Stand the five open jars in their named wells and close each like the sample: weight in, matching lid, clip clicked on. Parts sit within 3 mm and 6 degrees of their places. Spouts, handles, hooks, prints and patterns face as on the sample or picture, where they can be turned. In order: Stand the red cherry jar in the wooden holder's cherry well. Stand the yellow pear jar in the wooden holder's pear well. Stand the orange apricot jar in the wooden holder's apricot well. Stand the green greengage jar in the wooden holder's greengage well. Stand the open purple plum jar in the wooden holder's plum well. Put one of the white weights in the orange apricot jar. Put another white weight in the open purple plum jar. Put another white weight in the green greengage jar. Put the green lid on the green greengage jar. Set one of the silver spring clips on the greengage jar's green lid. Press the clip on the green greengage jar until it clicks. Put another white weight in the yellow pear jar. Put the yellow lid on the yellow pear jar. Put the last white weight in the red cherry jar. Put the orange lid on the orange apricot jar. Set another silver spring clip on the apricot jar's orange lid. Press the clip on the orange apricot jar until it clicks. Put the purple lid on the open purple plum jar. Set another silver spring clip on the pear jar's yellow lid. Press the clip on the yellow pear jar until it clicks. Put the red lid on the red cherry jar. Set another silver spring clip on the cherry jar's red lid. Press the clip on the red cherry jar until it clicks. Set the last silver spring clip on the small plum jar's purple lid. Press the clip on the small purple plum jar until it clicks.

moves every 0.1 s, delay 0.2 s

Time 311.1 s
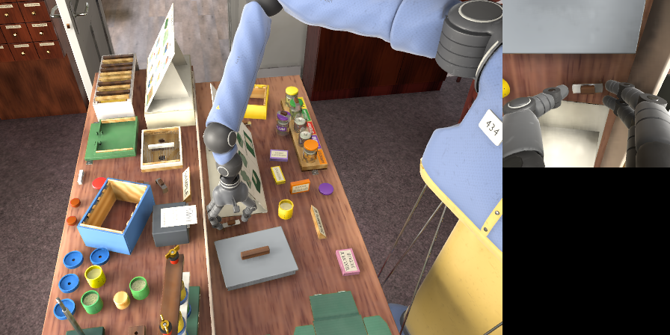C546 R482780465500600500402500481063t500457676i515543678m485542678e506630544

R500488499
R499499498
R499506498
R499508499
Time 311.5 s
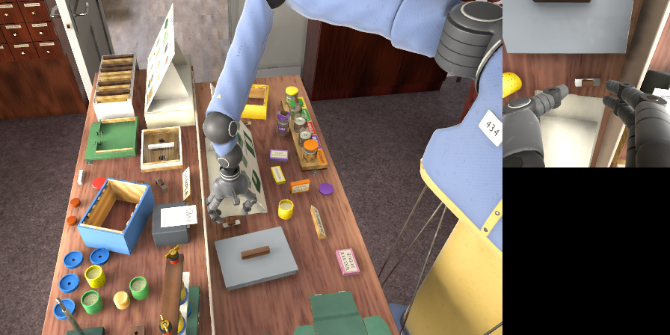C546 R482774465500600500402500481063t500457676i515543678m485542678e507627545

hold
hold
hold
hold
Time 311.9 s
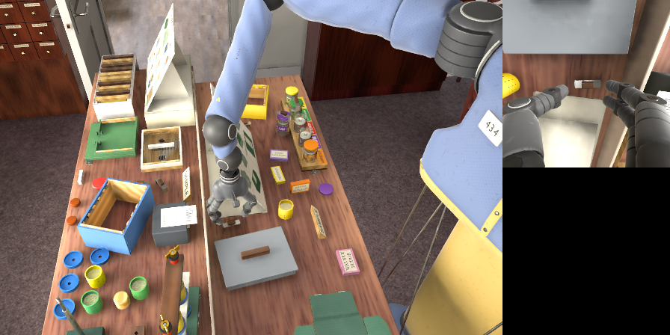C546 R482776465500600500402500481063t500457676i515543678m485542678e506628544

hold
R499505498500499500500
R498510498500497500500
R498516498500494500500
R499520499500492500500
